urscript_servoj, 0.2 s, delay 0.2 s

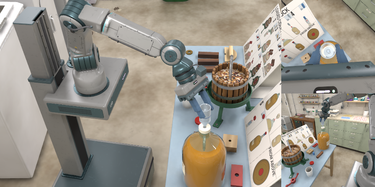R joints 68 29 55 93 135 -39 33, 616 -305 377, 51 -29 -81, -48 -88 1, 37. Torso joints 510. Camera 724 -1228 1296, -25 70 -66, 96 25 -9
servoj([1.1833, 0.5146, 0.9599, 1.6214, 2.3554, -0.6787, 0.5688])
rq_move(170)
set_torso([0.510])

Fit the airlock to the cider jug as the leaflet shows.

servoj([1.1586, 0.5375, 0.9249, 1.6452, 2.3215, -0.6443, 0.6026])
rq_move(193)
